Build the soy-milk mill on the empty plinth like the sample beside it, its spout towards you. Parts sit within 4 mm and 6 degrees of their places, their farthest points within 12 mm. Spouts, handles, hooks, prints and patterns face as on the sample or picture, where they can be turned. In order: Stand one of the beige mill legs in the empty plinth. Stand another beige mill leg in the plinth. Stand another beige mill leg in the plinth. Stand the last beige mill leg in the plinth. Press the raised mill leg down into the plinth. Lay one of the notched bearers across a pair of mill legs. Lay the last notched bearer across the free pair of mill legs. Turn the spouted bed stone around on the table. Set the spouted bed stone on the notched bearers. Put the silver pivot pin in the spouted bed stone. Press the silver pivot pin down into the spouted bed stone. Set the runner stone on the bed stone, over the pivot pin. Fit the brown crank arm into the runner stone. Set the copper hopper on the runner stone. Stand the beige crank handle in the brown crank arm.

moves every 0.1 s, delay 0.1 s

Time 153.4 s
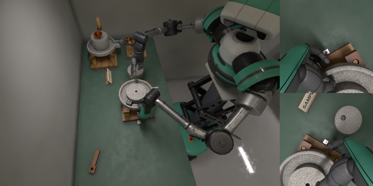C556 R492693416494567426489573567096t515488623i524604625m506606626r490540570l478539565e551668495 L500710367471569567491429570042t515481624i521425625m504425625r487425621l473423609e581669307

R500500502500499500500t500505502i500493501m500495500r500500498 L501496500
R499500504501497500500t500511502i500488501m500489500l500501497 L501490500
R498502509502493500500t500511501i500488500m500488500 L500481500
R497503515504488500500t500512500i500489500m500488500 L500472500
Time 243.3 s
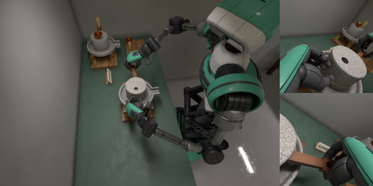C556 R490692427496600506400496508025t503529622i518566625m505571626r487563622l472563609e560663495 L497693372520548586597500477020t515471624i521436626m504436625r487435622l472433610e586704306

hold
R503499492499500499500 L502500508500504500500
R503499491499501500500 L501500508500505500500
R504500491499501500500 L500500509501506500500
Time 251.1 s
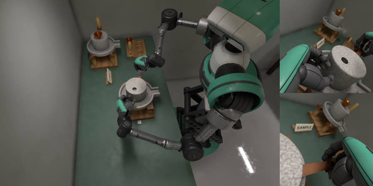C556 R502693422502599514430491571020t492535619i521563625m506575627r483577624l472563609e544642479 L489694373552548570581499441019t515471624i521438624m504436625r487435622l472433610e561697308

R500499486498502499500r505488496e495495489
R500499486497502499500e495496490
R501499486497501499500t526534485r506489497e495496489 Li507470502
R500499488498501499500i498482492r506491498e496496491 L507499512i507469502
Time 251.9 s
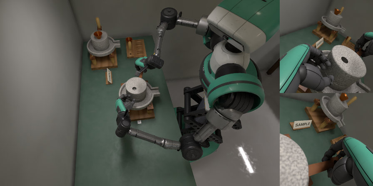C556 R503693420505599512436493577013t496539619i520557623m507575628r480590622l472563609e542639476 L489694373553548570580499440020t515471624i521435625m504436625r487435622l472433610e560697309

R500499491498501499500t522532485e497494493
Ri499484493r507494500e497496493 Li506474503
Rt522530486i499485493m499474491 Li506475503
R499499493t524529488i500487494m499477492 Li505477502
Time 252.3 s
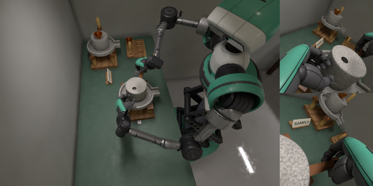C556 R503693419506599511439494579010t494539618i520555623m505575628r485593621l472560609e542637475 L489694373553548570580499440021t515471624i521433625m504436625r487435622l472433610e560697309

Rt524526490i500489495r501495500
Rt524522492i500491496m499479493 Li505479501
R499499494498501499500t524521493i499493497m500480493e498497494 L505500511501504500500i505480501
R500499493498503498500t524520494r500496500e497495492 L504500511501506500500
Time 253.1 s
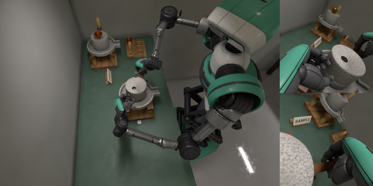C556 R504694418509599510441497581013t495537619i521554623m504574628r488587622l472560609e541635473 L488694373557548567576499435021t515471624i521433626m504436625r487435622l472433610e557695310

R500500493498505497500e497495490 L500499508501506500500i504482502
R498499494498505497500e497495490 L501499507501506500500
R498500496498504497500t519521493m500492497e498495493
R498500495498504497500t518520494i500493497m500492498e498494492 L502499507i504484501
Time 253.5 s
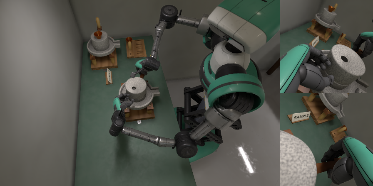C556 R505694416514599508446500584010t495537620i520555623m504567626r488587622l472560609e540633470 L487694373561548563572499431021t515471624i521433626m504436625r487435622l472433610e553693311

R499500495498505497500t518519495i500494498m500493498e498493491
R499500495t518518495e498494492 Li503485501
R498500496499503499500t517518495r500497500e499495495 L504499506
Rt517517496e499499496 Li503487502
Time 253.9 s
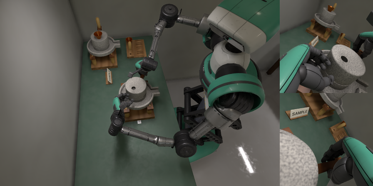C556 R505694415518598507451503587011t495536620i521555623m504569627r488588622l472560609e540630468 L487694373561548563572499430022t515471624i522432626m504436625r487435622l472433610e552693312

Rt516517496 Li503488502
hold
Rt516518495 Li503489502
R499499497 L503499505
R499498497500501500500e499494494 L502499504500501500500i503490502
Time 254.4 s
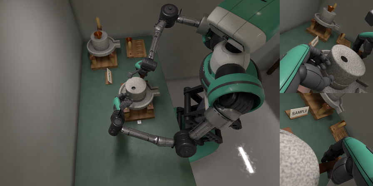C556 R505695415518598507452503588011t495536620i521555623m504569627r488589622l472560609e539630467 L487694373561548563572499431022t515471624i521433626m504436625r487435622l472433610e553693312

R499498498500502500500t515520494i500493497e499490492 L502499503500500500500i502491502
R499498498501502500500e499491492 L502499502
R499498498501502499500e499492492 L502500502i502492501
R499498498501502499500t514521493e500490493 Li502493501
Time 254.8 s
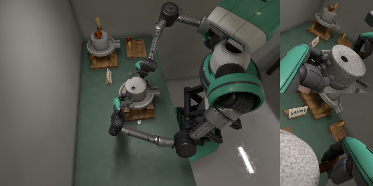C556 R505694415518598508453502588010t495537620i521555623m504569627r489589622l472560609e539627466 L486694373561548563572499431022t515471624i522432627m504436625r487435622l472433610e553693311

Re500492494 Li502494501
R499498499501502500500e500491493 Li501495501
R499499499501502500500e500492493
R499499499501502500500e500492493 Li501496500
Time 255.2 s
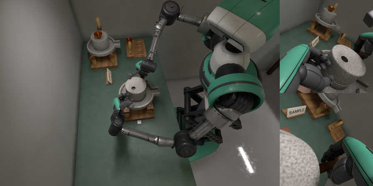C556 R505694415519598509455500589010t495537620i521555623m504569627r489589622l472560609e539624464 L486694373561548563572499431022t515471624i522432627m504436625r487435622l472433610e553693311

R499498499501502500500e500492492 Li501497500
R499499499501503499500e500493492 Li501497500
R499498499501503499500 Li500498500
R500498499501502500500t513521493i499493497 Li500499500
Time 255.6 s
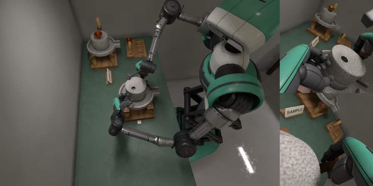C556 R505694415520597511457499590010t495537619i521555623m504569627r489589622l472560609e539621461 L486694374561548563572499431022t515471624i522432626m504436625r487435622l472433610e553694311

R500499499501502500500
R500499500501502500500 Li500500501
R500499500501502499500
R500499500501502499500 Li500501500
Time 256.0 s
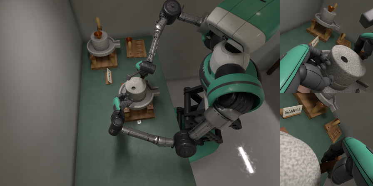C556 R506694415520597512458497591010t495537619i521555623m504569627r489589622l472560609e539620460 L486694374561548563572499431021t515471624i521433626m504436625r487435622l472433610e553694311

L502500501
Li500501500
Rt513522493
Li500501500
R500499500t512522492
R500499500501502500500m500492498 L504500499i501501500
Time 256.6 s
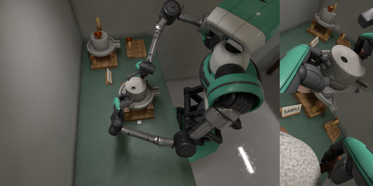C556 R506694415520597513459497591010t494537619i521554623m504569627r489589622l472560609e539620459 L487693374561548563572499431021t515471624i521435626m504436625r487435622l472433610e553694311

R500499500501503501500e500494493 L506500497i501501500
R501499499501503501500e501491492 L508500496
R501499500501503501500e500493493 L507499496
R500499500501503501500e500497493 L504499498
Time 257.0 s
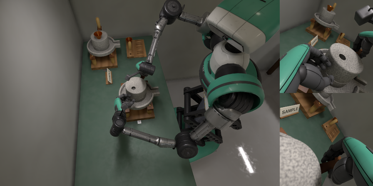C556 R506694415520597513462495592009t494538619i521554623m504569627r489589622l472560609e539618457 L489693373561548563572499431020t515471624i522436626m504436625r487435622l472433610e554694310

R500500500502503501500 Li499500499
Rt512520493i500492497r498495500 L500500500
R500500500501502500500
hold
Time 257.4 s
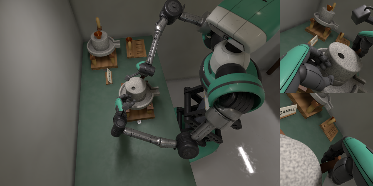C556 R506694415519597515464493593008t494538619i521554623m504569627r489590622l472560609e539618455 L489693372561548563572499430020t515471624i521436625m504436625r487435622l472433610e555694310

Ri499495497 Li500500501
R500500500500501500500
Rt512519494i499495498m500493498 L500500500
Rt513521493i500493497m500492498
R499500500t513522492 L501500502
R499500498 L502500503
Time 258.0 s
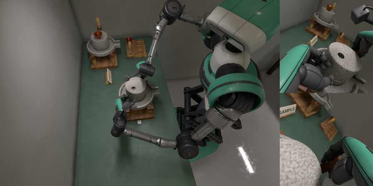C556 R506694414519597515465493593008t493538618i521553622m505569627r489590622l472560609e539618455 L490693372561548563572499431020t515471624i521436626m504436625r487435622l472433610e555694310

R498500497t513521493 L502500504
R498499496i499494498 L503500505i501499500
R498499496t514519494i499495498 Li501498500
R498499496 Li501496501
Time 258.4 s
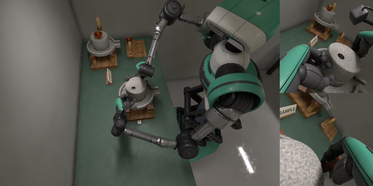C556 R505694414519597515465492593007t492539618i521553622m505569627r488591622l472560609e539618454 L490694373561548563572499431018t515471624i520439624m504436625r487435622l472433610e555694310

R498499496t515518496 Li501494501
Rt515517496 Li501493502
Rt515516496 Li501492502
Rt515515496i500495498m500493498 Li501491502
Rt515513497i500496498r499494500 Li502491503
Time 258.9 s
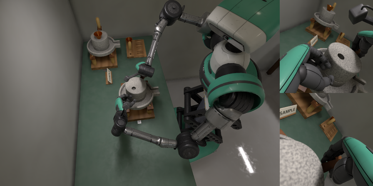C556 R505694414519597515465492593007t492539618i521554623m505569628r488591622l472560609e539618454 L490694373561548563572499431018t515471624i520440624m504436625r487435622l472433610e556694310

R499499497499499501500 L502499502i502490503
R500499498499498501500 L501499501i502489503
R500499498499497501500t515516496i499494498 L501499501i502489503
R500499499498496500500t515518495i499492497m500492498 Li502489502
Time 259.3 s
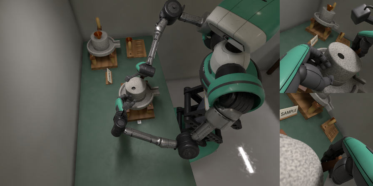C556 R505694414518597515463492593008t493539618i521555623m505569628r488591621l472560609e539618455 L490694372561548563572499431019t515471624i521438625m504436625r487435622l472433610e556694310

R500499499498495500500t515520493i499491496r500493500 Li501489502
R500499500498495500500t515522493i499489495m500490497l500498500
R500499500499495501500t514521493 Li501490502
R500499500499495501500m499491498r500495500 Li501490502
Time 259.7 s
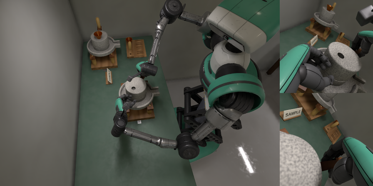C556 R506694414516598514457494590008t494539618i521555623m505568628r488588621l472559609e540617457 L490694372561548563572499431020t515471624i521436625m504436625r487435622l472433610e556694310

R500499500498495500500t513520494i500489496m499492498 Li501490502
R500499501498495500500t513519495m500493498r500496500
R500499502498495500500t513517496i500489496m500493498
R500499501498495500500t512515497i499491497m500494499
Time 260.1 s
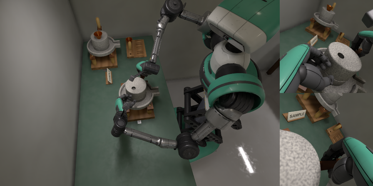C556 R506694414514598514451495587009t495538619i522556624m504568628r488586622l472558609e540616459 L490693372561548563572499431020t515471624i521436626m504436625r487435622l472433610e555694310

R500499501498495500500t512512498i499494498m500495499r500498500
R501499501499496500500t513510499i499496498r500499500
Rt514507500i499497498m500496498
R500500501t514505501i499498499
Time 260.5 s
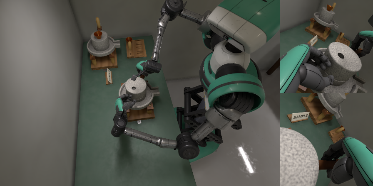C556 R506693414513598513446497584011t497537620i522557624m504568628r488585622l472558609e541615461 L490693372561548563572499431020t515471624i521435626m504436625r487435622l472433610e555694310

Rt512505501i499495499r500501500 Li500491501
Rt509512498i500493498
R499500501499499500500t506518494i500491496m500495498r500497500
R500500501499498501500t506517495i499492497m500496499r500497500 L500500502i501492502
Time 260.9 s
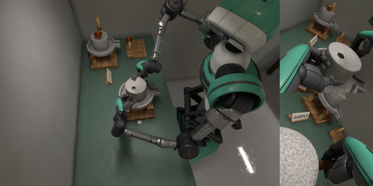C556 R506693414513598513446497584014t502533622i522557624m504567628r488585622l472558609e541615461 L490693372561548563572499431021t515471624i521434625m504436625r487435622l472433610e555694310

R500500501499497501500t506514496i499494498 Li501493502
R500500501499495501500t506516495i499493498
R500499502499494501500 L500500502
R501499502499494501500t506515496 Li500494501
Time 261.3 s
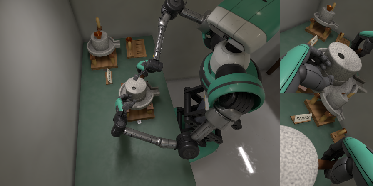C556 R506693414511599512441497581014t502534622i521558625m504568628r488583622l472558609e542615463 L490693372561548563572499431021t515471624i521434626m504436625r487435622l472433610e555694310

R501500501499494501500t506514496m500496499
R501500501499494501500e503495505 Li500496500
R501500502498494501500t506513497r500498500
R501499501498494501500i499492497 Li501497500
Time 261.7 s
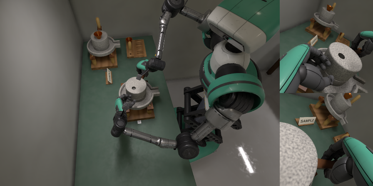C556 R506693414508599511434497575014t503534622i522559625m504567628r488583622l472558609e543613465 L490693372561548563572499431021t515471624i521433626m504436625r487435622l472433610e555694310

R501499501499494502500t505512497r500498500
R501499501499494502500t505511497i499493497r500498500 Li501498501
R501499501498494501500t505510497 Li500498501
R501499501498494501500t505511497r500498500 Li500499501
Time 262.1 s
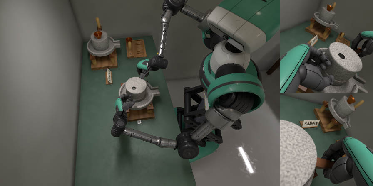C556 R506693414505599510428497570015t505534623i521560625m504567628r488581622l472558609e544612467 L490694372561548563572499431021t515471624i521434626m504436625r487435622l472433610e555694310

R501499501498494501500t504513496i499491497r500498500
R501499501499495501500t503517495i499488496r500497500 Li500499500
R501499501499495501500t502518494 Li500499500
Rt502518494i499487495m500496499r500497500l500499500
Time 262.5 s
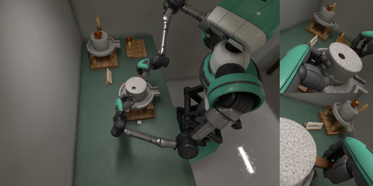C556 R506693414504600508423498564014t505534622i521561625m504567628r488579622l472558609e545612470 L490694372561548563572499431021t515471624i521434626m504436625r487435622l472433610e555694310

Rt503517494 Li501500500
Rt503515495
hold
R501499502t503514496i499488496
R503499504 L501499500i500501500
R504500508r501498500 L500499499i499501500
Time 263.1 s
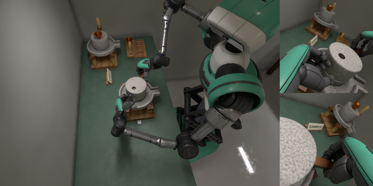C556 R506693414503600508422498562014t505534623i521560625m504566628r488578622l472557609e545612471 L489694372561548563572499431021t515471624i522435626m504436625r487435622l472433610e555694310

R505500511t503513496i499489496
R505500512t503512496i500492497 L500499499
R505500511t504511497
R504499509i499490497
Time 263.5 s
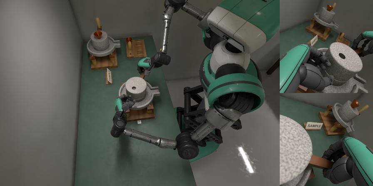C556 R507693418503600507422498562014t505534623i522560625m504566628r489578622l472557609e547612474 L489694372562548563572499430020t515471624i521435626m504436625r487435622l472433610e555694310

R503499505t504513497 L500500500
Rt503514496i499489496
Rt504513496
Rt505511497i499493498
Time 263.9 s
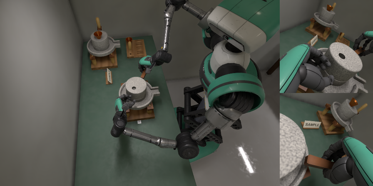C556 R509693420503600507422498562014t505533623i522559625m504566628r489577622l472557609e548611477 L489694372561548563572499430020t515471624i521435626m504436625r487435622l472433610e555694310

R500500501t505510498i499495499e501497499
R502500506t505510498i499493498
R505500512t505509498i499491497
R507501521i499495498
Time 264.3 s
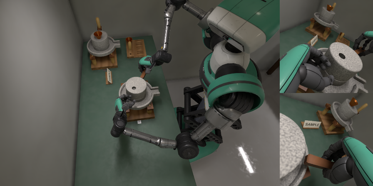C556 R509693421503600507422498562015t506533623i522560626m504566628r489577622l472557609e548611477 L489694372562548563572499430020t515471624i521435626m504436625r487435622l472433610e555694310

R510505528t505507498
R509513531500499500500t505507499r499498499
R508523531501498500500t504508498i499492497m500497498e512507523
R505532530501497500500t502512497i499489496m500498499r499498500e509512519
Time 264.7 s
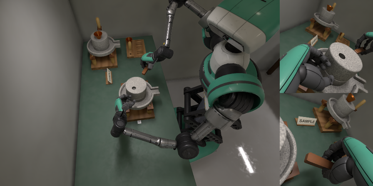C556 R512696431502600507422497562016t508532623i521561626m504565628r489576622l472557609e553612486 L489693372561548563572499430020t515471624i521435626m504436625r487435622l472433610e555694310

R503537529501496500500t502514496e508521521
R502542527502496500500t501518494i499488496m500499500e508537525 Le501499500
R502544526502496501500t502518494r500497500e510547526
R503545525501496501500m500498499e515552525
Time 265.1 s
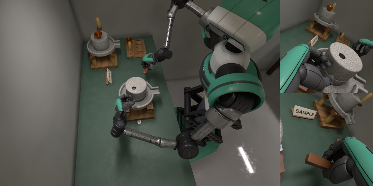C556 R514710443502600509418497558015t506533623i521560625m504565627r488575622l472557609e557621495 L489693372561548563572499431020t515471624i521435626m504436625r487435622l472433610e555694310

R501541522501496501500t503515495i500489496e517546521
R501538517501497501500e514536514
R501535512501498501500e507528505
R501526507e503518501
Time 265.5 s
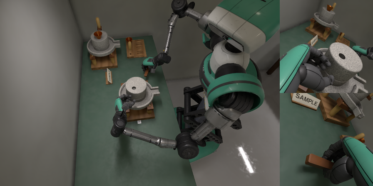C556 R514728452501599511415495553014t505533623i522559625m504566627r488576622l472557609e563639503 L489693372561548563572499431020t515471624i521435626m504436625r487435622l472433610e555694310

R500518504t503517495r501495499e502514500
R500509501e501507500
hold
hold
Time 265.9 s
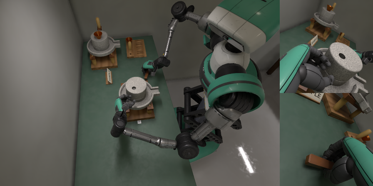C556 R515736454501599511415495553014t505533623i522559625m504566627r488576622l472557609e564645504 L489694372561548563572499431020t515471624i521435626m504436625r487435622l472433610e555694310

R500499500t504515495r500496499
hold
R500501500501499500500t504514496i499490496
R500502500502499500500
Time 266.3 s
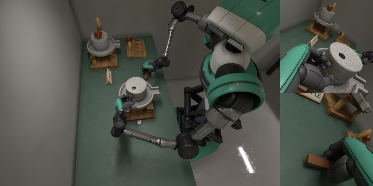C556 R514736454500599511415494552014t505533623i522559625m504565627r489575622l472557609e564645504 L489694372561548563572499430020t515471624i521435626m504436625r487435622l472433610e555694310

R500503499503498500500t503517495i499489496
R500503499503498500500t503518494
R500504500503498500500t503519494i498489496
R500504500t503518494r501496500e500507499
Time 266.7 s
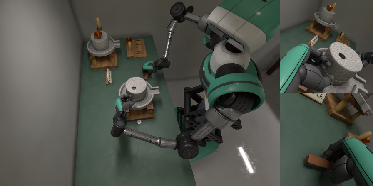C556 R514738454500599515414493550014t505533623i522559625m504565627r489576622l472557609e562646502 L489694372561548563572499430020t515471624i521435626m504436625r487435622l472433610e555694310

R500506500502499500500e502511500
R501507500e502511500
R501505500
Ri500490497
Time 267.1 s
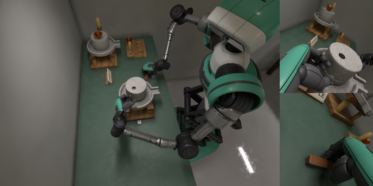C556 R514740454499599517413491549014t503534622i521559625m504566627r490575622l472557609e562649502 L489693372561548563572499430020t515471624i521435626m504436625r487435622l472433610e555694310

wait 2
Rt502509498i500495499m500498500r500498500
Rt499500500i499500500m500499500r499500500
Rt500499500i500501500m500501500r500501500l500501500
Rt500499500i500502500m500502500r500502500l500502500
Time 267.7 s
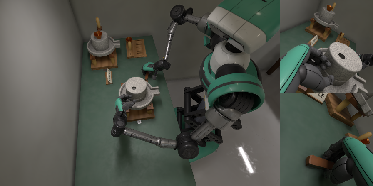C556 R514740454499599517413491549015t503532623i521559625m504566627r490575622l472557609e563650502 L490693372561548563572499430020t515471624i521435626m504436625r487435622l472433610e555694310

Rt501499500i500503500m500503500r501503500l500503500
Rt501498500i500504501m500504500r500503500l500504500
R500503500t506491501i500513501m500507499r499508500l500511500
Rt511482501i501521500m500510498r499509500l500518500
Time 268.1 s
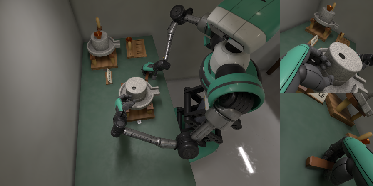C556 R514740454499599517413491549018t502531622i520560624m504568627r490578622l472560609e563650502 L490693372561548563572499430020t515471624i521435626m504436625r487435622l472433610e555694310

Rt513480501i501525500m500509498r498510499l500516500
Rt516479501i500514499m500505499r499505499l501512499
Rt516482501i500501500r499500500
Rt516484501i500495501r499497500
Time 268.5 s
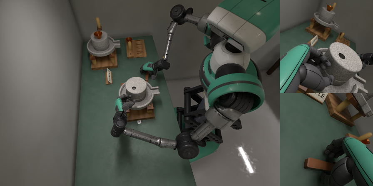C556 R514739454500598517413491549047t509519622i521584625m504578625r488588622l472579609e563649502 L489693372561548563572499430020t515471624i521435626m504436625r487435622l472433610e555694310

R502505499t514487501r499496500
Rt513489502r500496500
Rr500496500
Rr500495500
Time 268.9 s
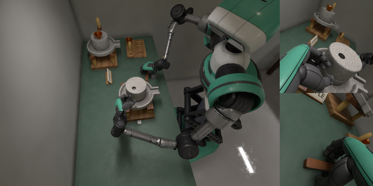C556 R514739454500599517413492548052t517511623i521579625m504579625r487584622l473581609e563649502 L490693372561548563572499430020t515471624i521435626m504436625r487435622l472433610e555694310

Rt507494501r500496500
R502504500t505496501
R502498500t504497501
R502491502500499501500t502498501
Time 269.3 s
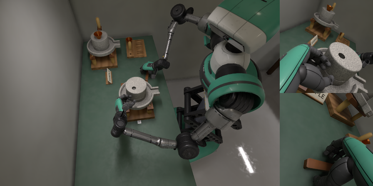C556 R514738454501599516413493549054t521509625i521579625m504579625r487579622l473581609e563649503 L490693372561548563572499430020t515471624i521435626m504436625r487435622l472433610e555694310

R502484504499497502500t498501500
R503484508497495501500t493507499
R504492512496492500500t493508499
R504498515494491499500t495506499
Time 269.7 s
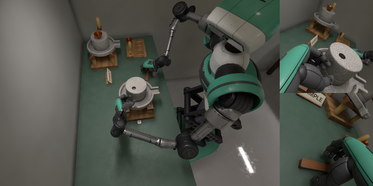C556 R515734455499599514411493545054t521509625i521579626m504579625r487579622l473581609e568646507 L489693372561548563572499430020t515471624i521435626m504436625r487435622l472433610e555694310

R504501517494490499500e536497520
R503500517494489499500t499501500e538499518
R504500516494489499500
R503499514494491499500
